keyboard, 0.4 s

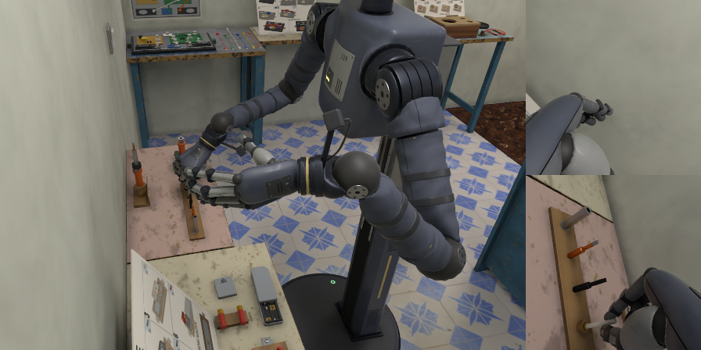R -210 809 1086, -33 94 11, -51 -8 -86, 0, tips 15 37 124, 17 55 126, 6 43 70, -10 40 62, -22 39 56. L -60 378 583, -72 5 69, 67 -16 72, 96, tips 15 12 123, 21 -106 124, 4 -106 125, -13 -107 122, -28 -104 102. Base. Camera 873, 2 58 82, 100 -3 0

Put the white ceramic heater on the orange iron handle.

R> a2 r53 w11
